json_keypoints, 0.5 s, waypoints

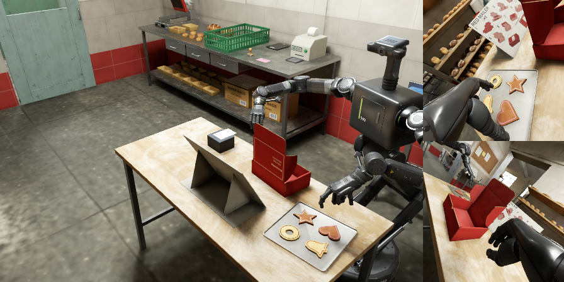R 489 -332 974, 22 36 -91, 48 77 43, 10, tips 15 34 124, 21 59 125, 4 59 125, -12 60 121, -27 62 110. L 483 309 958, 2 0 -100, -95 32 -2, 96, tips 15 12 123, 23 -106 124, 6 -106 125, -10 -40 66, -22 -39 60. Base. Camera 1290 1144 1879, -29 -82 -50, -94 35 -4
{"right": {"points": [462.0, -375.1, 1083.0, 481.9, -343.2, 968.1, 496.0, -320.3, 980.7], "thumb": [14.9, 34.3, 124.5], "index": [20.9, 59.2, 125.4], "middle": [3.9, 58.9, 125.1], "ring": [-12.3, 59.7, 121.2], "little": [-27.1, 61.6, 109.7]}, "left": {"points": [481.2, 309.5, 1078.3, 428.4, 327.6, 957.3, 538.2, 290.4, 959.3], "thumb": [14.6, 12.2, 122.7], "index": [23.4, -106.3, 124.1], "middle": [6.3, -106.1, 125.3], "ring": [-9.9, -39.7, 66.5], "little": [-21.5, -38.8, 59.8]}, "base": [0.0, 0.0, 0.000]}

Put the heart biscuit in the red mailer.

{"right": {"points": [463.0, -377.0, 1081.9, 482.7, -345.1, 967.0, 496.6, -322.5, 979.4], "thumb": [14.8, 34.8, 124.0], "index": [20.8, 59.6, 124.8], "middle": [3.9, 59.0, 125.2], "ring": [-12.4, 59.7, 121.3]}, "left": {"points": [481.7, 307.5, 1078.6, 428.8, 325.8, 957.7, 538.7, 288.6, 959.6], "thumb": [14.7, 12.3, 122.6], "index": [23.4, -106.2, 124.2], "middle": [6.4, -106.3, 125.3], "ring": [-9.9, -39.8, 66.3], "little": [-21.3, -38.6, 60.2]}, "base": [8.8, 42.4, -0.047]}
